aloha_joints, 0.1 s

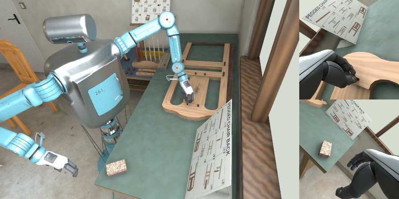R joints 108 121 -112 136 84 -51 -11, 291 -401 167, 0 0 -100, 91 42 0, 64, tips 15 7 124, 21 86 125, 5 86 125. L joints -49 128 2 113 -23 -15 133, 438 358 68, 0 1 -100, -94 35 0, 3, tips 16 -38 125, 24 -56 125, 6 -57 125. Torso joints 342. Base. Camera 910 -436 896, -54 53 -65, 77 63 -13
[-0.850, 2.240, 0.027, 1.971, -0.395, -0.255, 2.329, 0.03, 0.016, -0.038, 0.125, 0.024, -0.056, 0.125, 0.006, -0.057, 0.125, 1.889, 2.108, -1.950, 2.376, 1.470, -0.885, -0.184, 0.67, 0.015, 0.007, 0.124, 0.021, 0.086, 0.125, 0.005, 0.086, 0.125, 0.342, 0.000, 0.000, 0.000]

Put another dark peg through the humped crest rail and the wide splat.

[-0.917, 2.226, 0.070, 1.944, -0.406, -0.269, 2.320, 0.00, 0.016, -0.054, 0.119, 0.022, -0.049, 0.123, 0.006, -0.049, 0.122, 1.889, 2.108, -1.950, 2.376, 1.470, -0.885, -0.184, 0.67, 0.015, 0.007, 0.124, 0.021, 0.087, 0.125, 0.005, 0.087, 0.125, 0.342, 0.000, 0.000, 0.000]
